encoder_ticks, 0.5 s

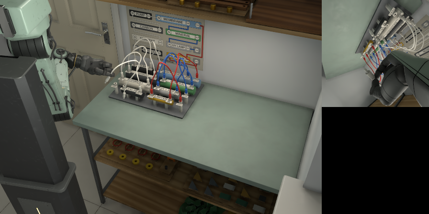R joints -23 13 91 -75 -105 -40, 514 -70 286, -35 -93 4, 76 -31 -57, 0, tips 22 47 130, 25 65 130, 8 54 75, -13 51 67. Torso joints 814. Base. Camera -783 -624 1249, 74 18 -65, 21 -98 -4
1790,2193,3079,1197,851,1596,0,22,47,130,25,65,130,8,54,75,-13,51,67,814,0,0,2048

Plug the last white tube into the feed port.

1761,2230,3115,1092,839,1732,0,24,59,122,27,55,124,8,53,76,-13,51,68,814,0,0,2048
